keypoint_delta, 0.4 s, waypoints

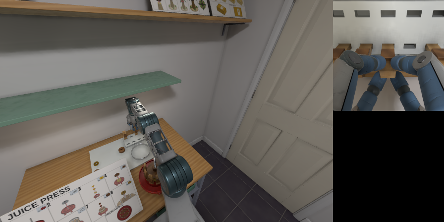R -265 672 760, -8 99 13, -97 -11 20, 17, tips 0 -18 158, 18 0 158, 0 17 158, -18 0 159. Base. Camera 781, 0 55 83, 100 0 0

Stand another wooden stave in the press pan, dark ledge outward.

R500496500484498503516501497t500514492i479500487m500479488r521500487 B500500500
